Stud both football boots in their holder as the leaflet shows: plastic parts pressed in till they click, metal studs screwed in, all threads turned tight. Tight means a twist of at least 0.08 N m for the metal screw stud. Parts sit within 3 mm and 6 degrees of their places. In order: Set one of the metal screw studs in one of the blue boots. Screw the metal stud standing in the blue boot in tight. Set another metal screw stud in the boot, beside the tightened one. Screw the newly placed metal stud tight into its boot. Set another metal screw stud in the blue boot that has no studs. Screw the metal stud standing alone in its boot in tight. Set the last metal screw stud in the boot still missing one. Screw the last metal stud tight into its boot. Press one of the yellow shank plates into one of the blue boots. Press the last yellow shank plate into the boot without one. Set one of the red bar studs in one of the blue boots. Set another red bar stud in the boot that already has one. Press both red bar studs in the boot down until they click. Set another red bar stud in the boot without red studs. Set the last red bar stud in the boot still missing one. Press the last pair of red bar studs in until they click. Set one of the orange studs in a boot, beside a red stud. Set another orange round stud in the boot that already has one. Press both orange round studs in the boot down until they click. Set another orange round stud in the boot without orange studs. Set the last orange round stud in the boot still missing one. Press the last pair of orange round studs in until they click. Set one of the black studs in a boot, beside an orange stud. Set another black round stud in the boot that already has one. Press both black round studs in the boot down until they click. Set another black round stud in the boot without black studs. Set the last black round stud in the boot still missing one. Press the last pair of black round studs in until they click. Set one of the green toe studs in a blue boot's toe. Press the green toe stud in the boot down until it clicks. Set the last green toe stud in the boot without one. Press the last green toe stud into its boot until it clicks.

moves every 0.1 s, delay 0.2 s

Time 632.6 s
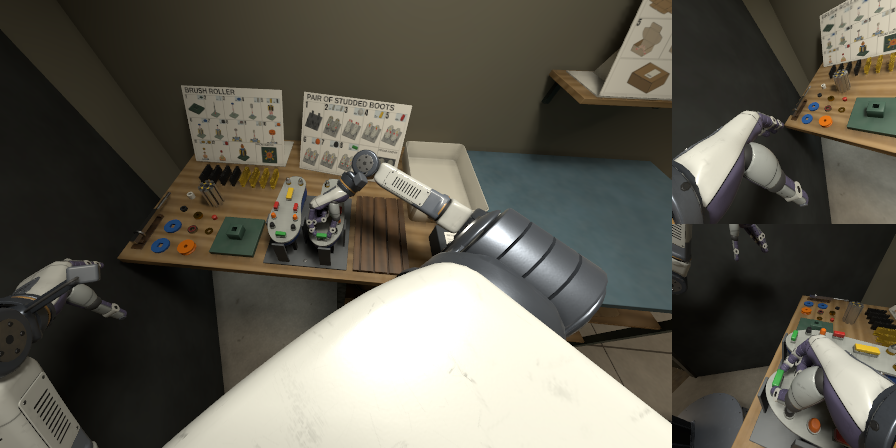C554 R488633337491582443401496511014t515526624i515566625m507545563r490542556l478542550e582607316 L389605286496598520568518429096t515512623i521394624m504394625r487393622l472396602e412626207 E460554

R501500500497499501500
R501500501495499501500t500515496i502488497r500501500
R501501501494499501500
R500501501494499500500
R500500500496500500500
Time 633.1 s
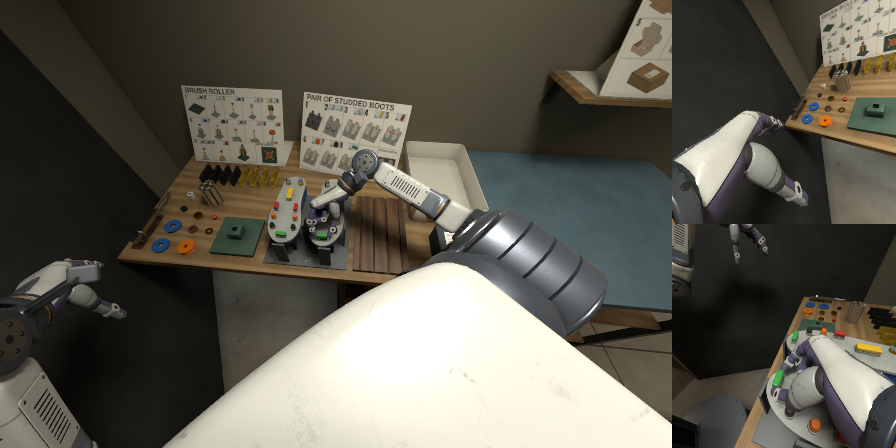C554 R489633337490579439401496510014t515527624i515566625m507545563r490543556l478542550e582607316 L389605286496598520568518429096t515512623i521394624m504394625r487393622l472396602e412626207 E460554

hold
hold
hold
hold
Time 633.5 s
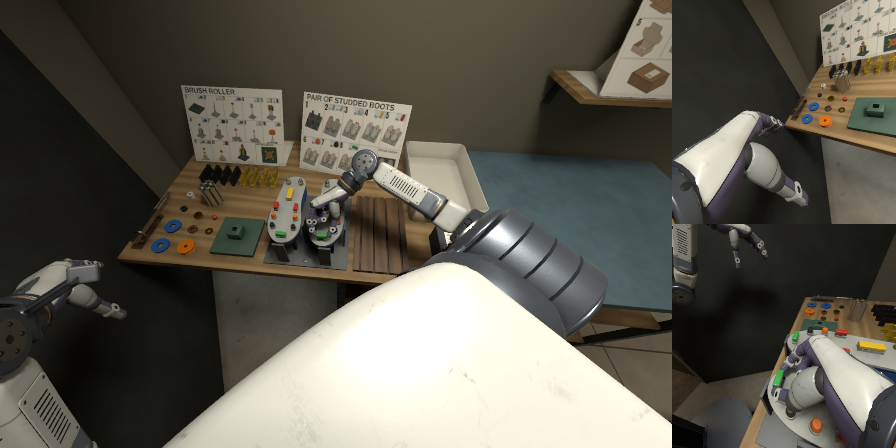C554 R489633336490576436401496510014t514527624i515567625m507545563r490543556l478542550e581608317 L389605286496598520568518429096t515512623i521394624m504394625r487393622l472396602e412626207 E460554

R500501501
R501502501
R501503501
R500504500
R500504500
R500504500t503514496
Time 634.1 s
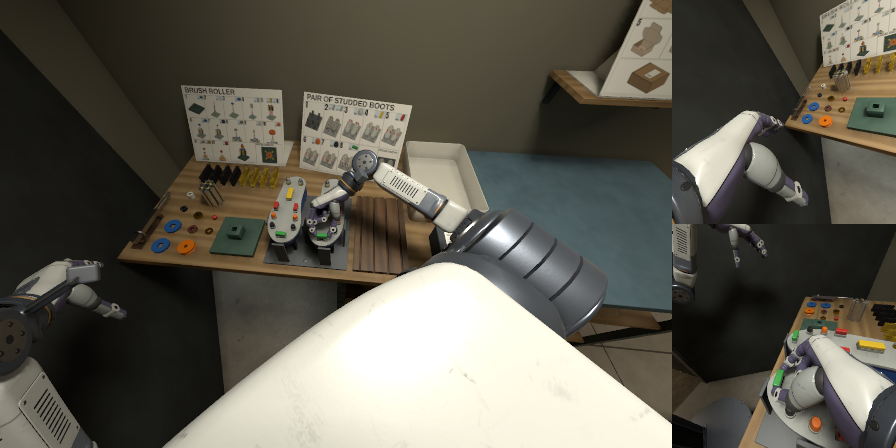C554 R489634337490576436401496510014t514527624i515567625m507545563r490543556l478542550e581608316 L389605286496598520568518429096t515512623i521394624m504394625r487393622l472396602e412626207 E460554

hold
hold
hold
Rt500507499i501493499
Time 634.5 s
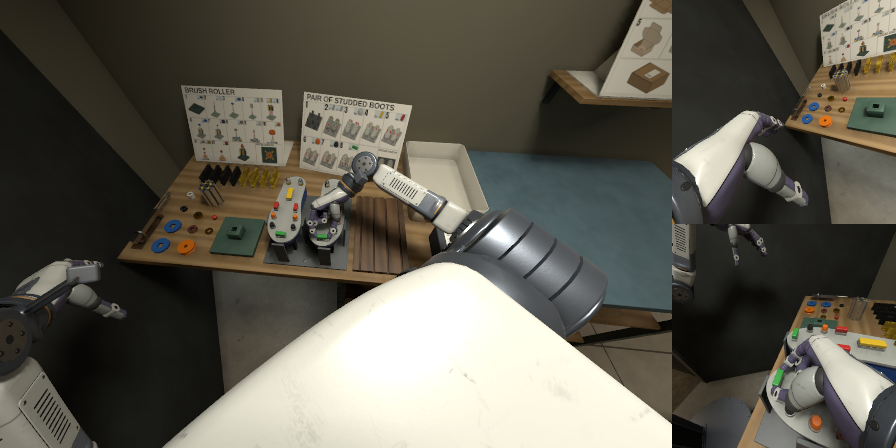C554 R489635337490576436401496510014t516527624i515567625m507545563r490543556l478542550e580608316 L389605286496598520568518429096t515512623i521394624m504394625r487393622l472396602e412626207 E460554

Rt499500500i500499500
Rt500498500i500502500
Rt500496500i500504500
hold
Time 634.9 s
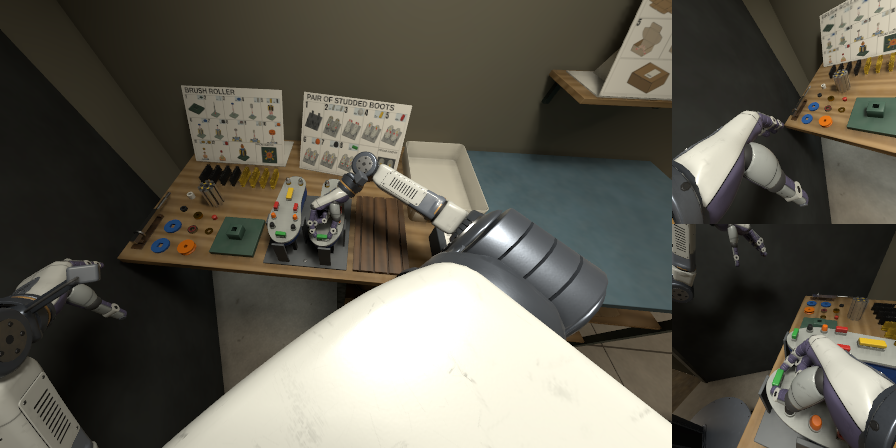C554 R489635337490576436401496510015t516526624i515567625m507545563r490543556l478542550e580608316 L389605286496598520568518429096t515512623i521394624m504394625r487393622l472396602e412626207 E460554

Rt500497500m500500501
Ri500501500m500499505r500500503l500499501
Ri500501500m500499506r500499504l500498505
Rm499500506r500498507l500498504
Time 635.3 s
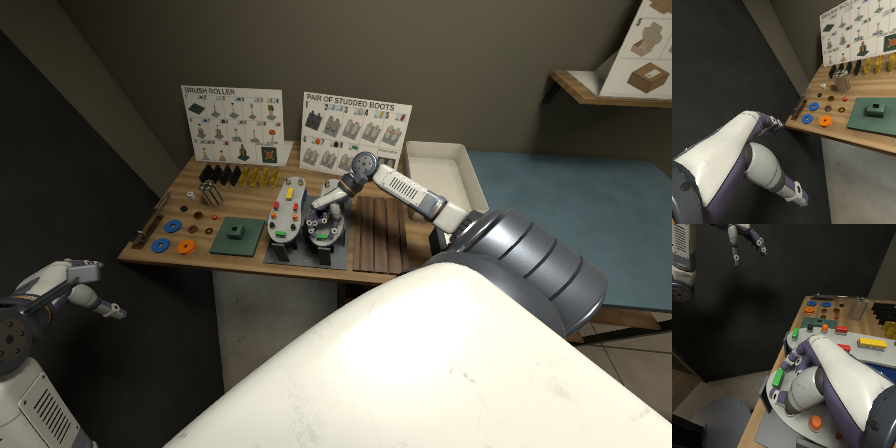C554 R489635337490576436401496510020t515523624i515571625m507545563r490543556l478542550e580608316 L389605286496598520568518429096t515512623i521394624m504394625r487393622l472396602e412626207 E460554

Rm499500506r500499504l501499506
R500498500m500500505r499500503
R500493500501500500500m500500502r500500502l501500504
R500491500502501499500m500500502r500500502l500500502
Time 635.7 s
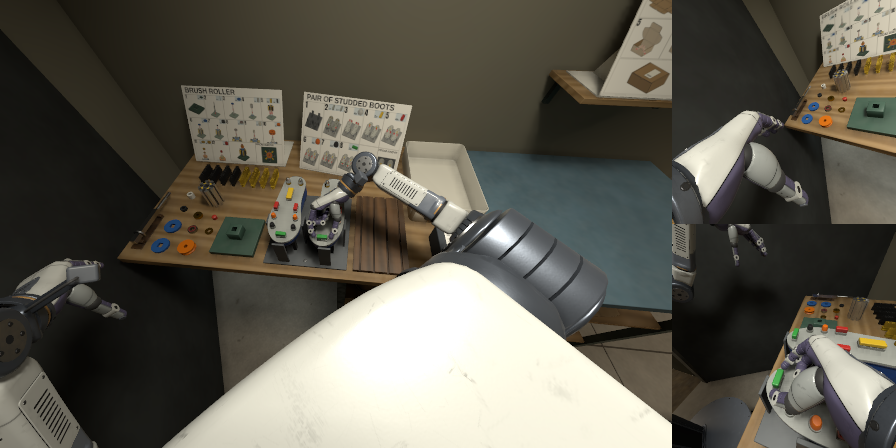C554 R489635337490576436401496510021t515522624i515572625m506544570r490541562l478540555e580608316 L389605286496598520568518429096t515512623i521394624m504394625r487393622l472396602e412626207 E460554

R500492499504501499500
R500495499504501499500r500499501
R500498499503500500500
R500500500r500499501
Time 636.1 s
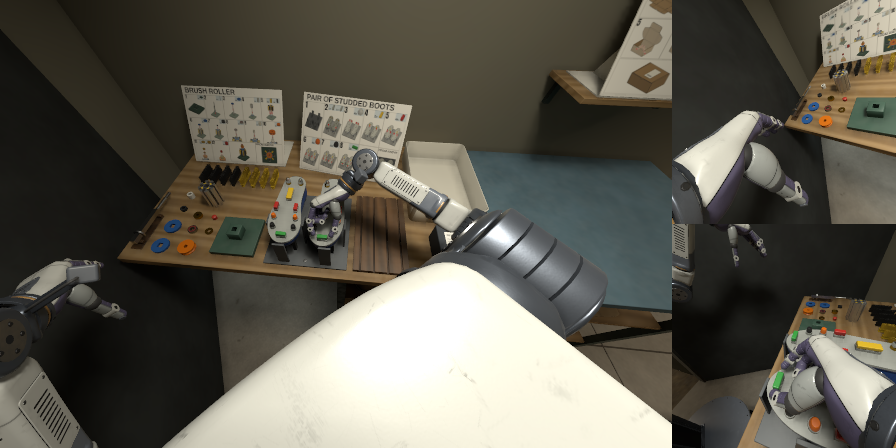C554 R489633337491578438401496511021t515522624i515573625m506543574r490541565l479539559e582607317 L389605286496598520568518429096t515512623i521394624m504394625r487393622l472396602e412626207 E460554

hold
hold
R500497499506501499500t500505500i500495500
R499494498513502498500
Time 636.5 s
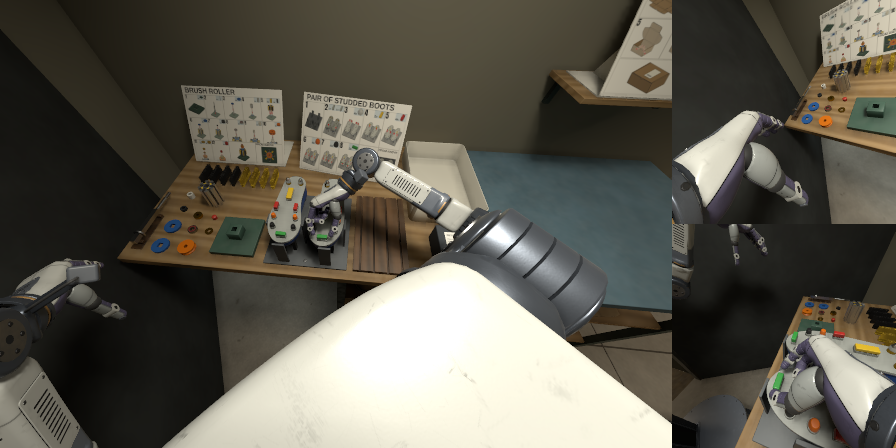C554 R489632337491580440401496511021t515522624i515573625m506543574r490540566l478539559e582607317 L389605286496598520568518429096t515512623i521394624m504394625r487393622l472396602e412626207 E460554

R499491496522503497500i500494500
R499491494528504496500t499504500i500494500
R500492493532504494500t499504500i500494500
R499495493531504494500i500494500
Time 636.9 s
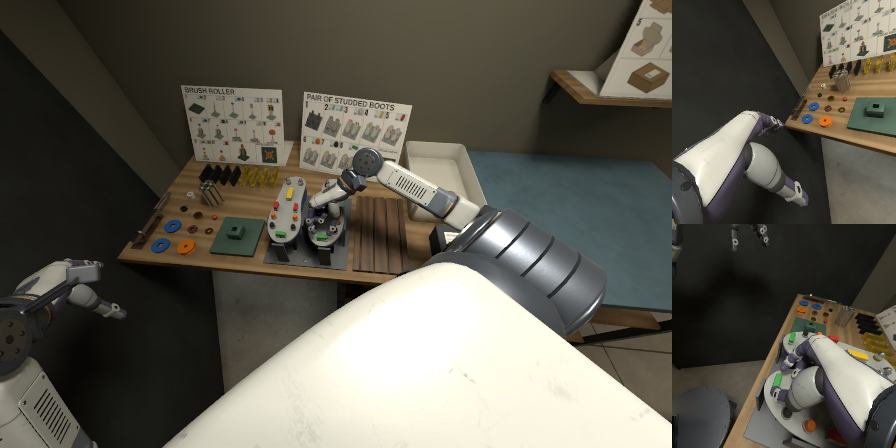C554 R489630336492590458401497513014t516526624i515567626m506543574r490540566l478539559e585604316 L389605286496598520568518429096t515512623i521394624m504394625r487393622l472396602e412626207 E460554

R499498495525503496500t500504500i500494500
R499500497518502497500t500504500i500494500
R500501499t500504500i500495500
R499501499503501499500t500504500i500497500
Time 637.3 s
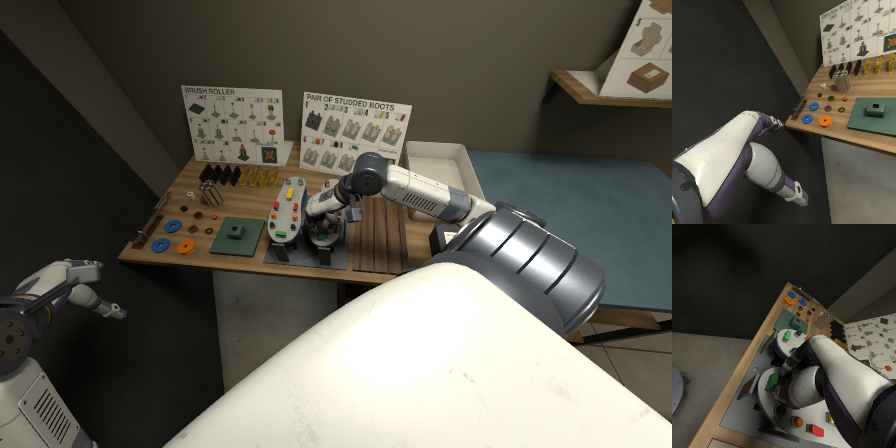C554 R489629336498600495401499517006t515531624i516560626m506544574r490540566l478539559e591599316 L389605286496598520568518429096t515512623i521394624m504394625r487393622l472396602e412626207 E460554

Rt500504500
R500500500t500501500i500497499
Rt501507498i502492497m500500499r500500499l500500499
R500501500501500502500t500502500i500500499m500500501r500500501l501500500
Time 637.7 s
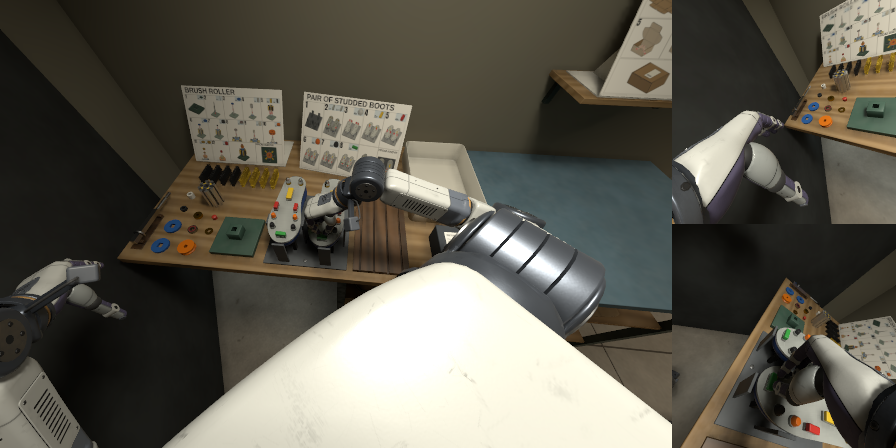C554 R488629335499600500402499518000t515536624i516556626m506544574r490540566l478539559e591600315 L389605286496598520568518429096t515512623i521394624m504394625r487393622l472396602e412626207 E460554

R500505500501501504500i500503501m500500501
R501508500501501505500r500500501l500500501
R501510500
R501510500m500500499
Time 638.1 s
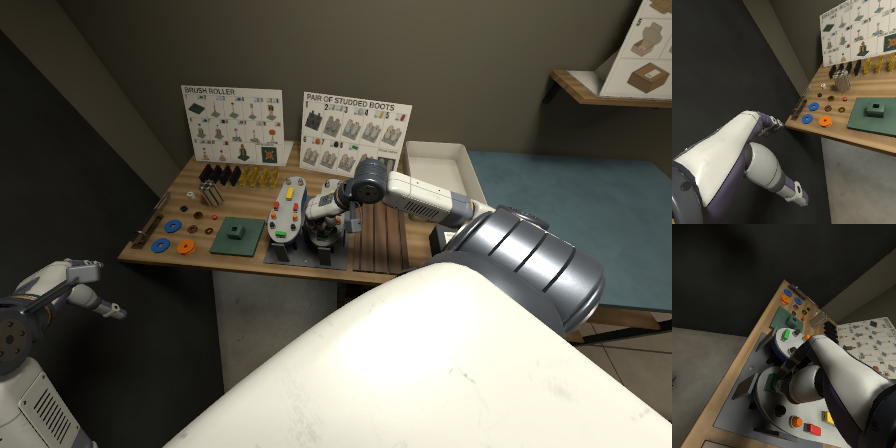C554 R488630335496600501402496519000t515538624i516555625m506544575r490540566l479539559e592600314 L389605286496598520568518429096t515512623i521394624m504394625r487393622l472396602e412626207 E460554

R500511500
R500512501i499500500
hold
hold
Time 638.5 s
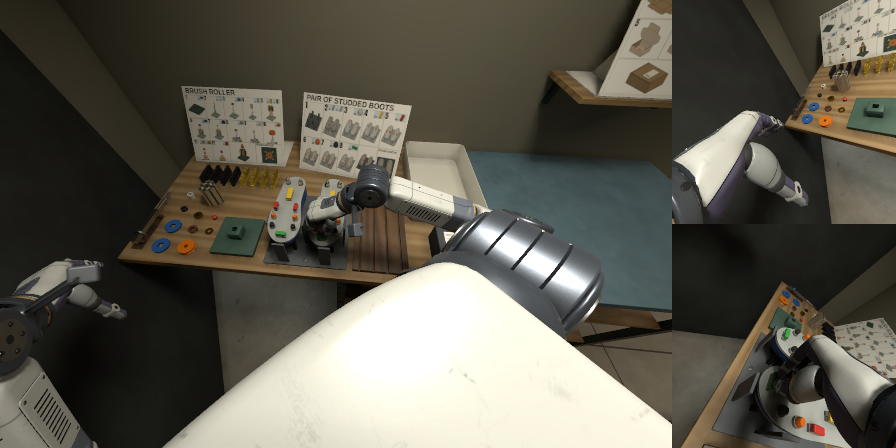C554 R488632336493600502402493519000t515538624i517556626m506544574r490540566l478539560e593601312 L389605286496598520568518429096t515512623i521394624m504394625r487393622l472396602e411626207 E460554

hold
R499508501e499506495
R500505501
R499502501t501499501i500500499
R499498501
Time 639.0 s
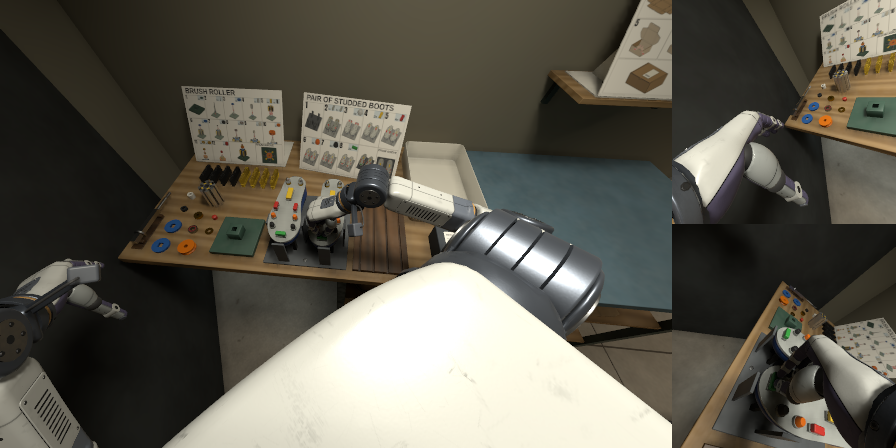C554 R488632336494600502402494519000t514539624i516556626m506544574r490540566l478539560e593601312 L389605286496598520568518429096t515512623i521394624m504394625r487393622l472396602e411626207 E460554

R499493500
R500489500
R501490500i500500501
hold
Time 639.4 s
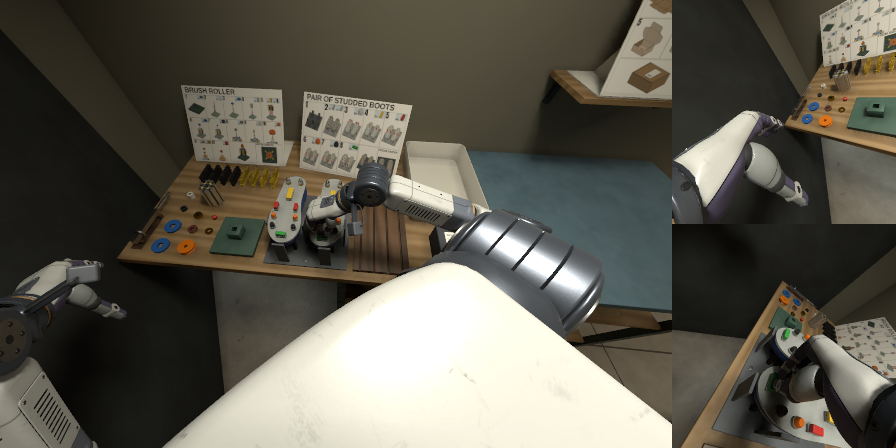C554 R488631335494600501402494519000t515538625i516555625m506544574r490540566l478539560e593601312 L389605286496598520568518429096t515512623i521394624m504394625r487393622l472396602e412626207 E460554

R500499500
hold
hold
R506489503500503500500t500490500i499511500
R515477507500507499500t500478500i499523500
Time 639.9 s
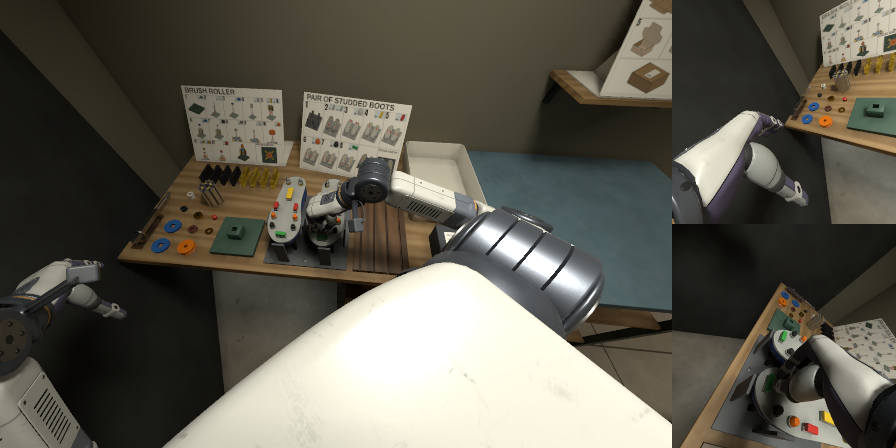C554 R489628335494600501402494519000t515538625i516556626m506544574r490540566l478539560e593600313 L389605286496598520568518429096t515512623i521394624m504394625r487393622l472396602e412626207 E460554

R528467513500512498500t500479499i499522499e519479498
R539463518500516498500e523480489
R546463521499518498500e522488481
R550464523499519498500t500498500i500501500
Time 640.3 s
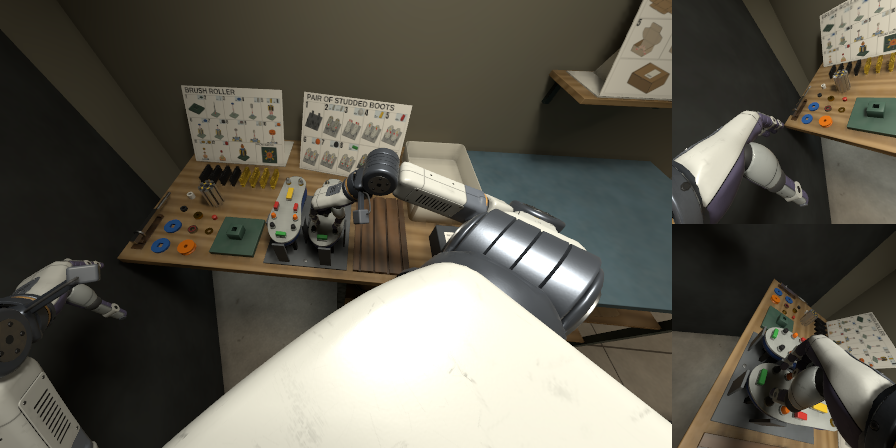C554 R494621338495600502404495527024t515520625i515575626m506544574r490540566l478539560e597595313 L389605286496598520568518429096t515512623i521394624m504394625r487393622l472396602e412626207 E460554

R551467524499520498500
R549472524499520497500
R541482520498518497500
R530492514498514498500
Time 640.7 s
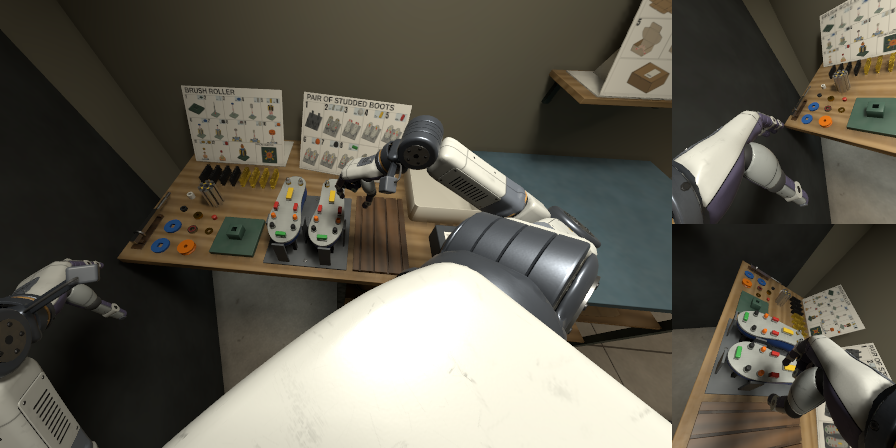C554 R513607347497600502414497550032t515514624i515579625m506544574r490540566l478539560e604593304 L389605286496598520568518429096t515512623i521394624m504394625r487393622l472396602e412626207 E460554

R516498508499509499500
hold
R501500501
hold
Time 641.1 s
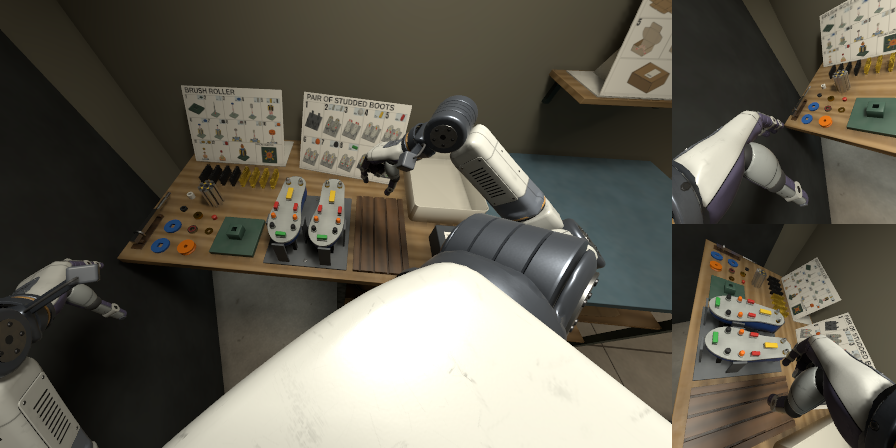C554 R525602352499600500425500566032t515514624i515579625m506544574r490540566l478539560e605595300 L389605286496598520568518429096t515512623i521394624m504394625r487393622l472396602e412626207 E460554

hold
hold
hold
hold
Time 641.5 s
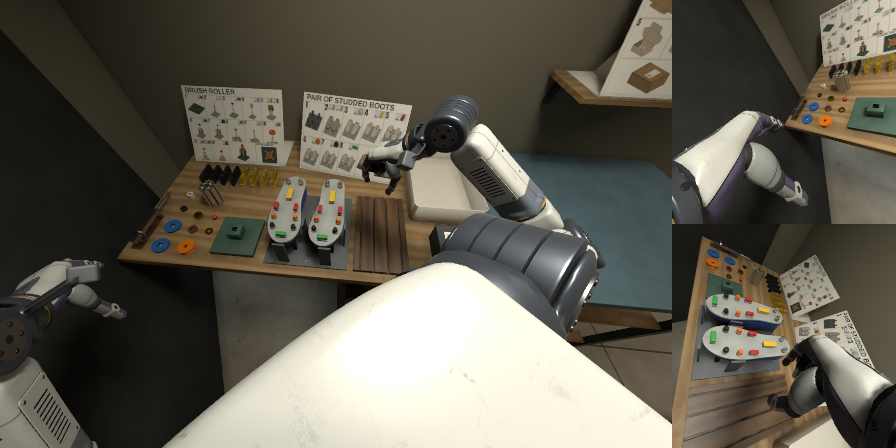C554 R526602352500600500426500567032t515514624i515579625m506544574r490540566l478539560e605595300 L389605286496598520568518429096t515512623i521394624m504394625r487393622l472396602e412626207 E460554

hold
hold
hold
hold
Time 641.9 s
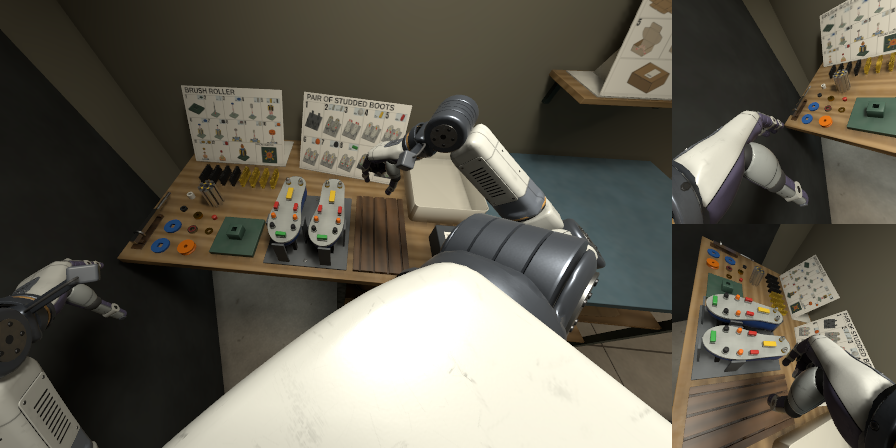C554 R526602352500600500426500567032t515514624i515579625m506544574r490540566l478539560e605595300 L389605286496598520568518429096t515512623i521394624m504394625r487393622l472396602e412626207 E460554

done
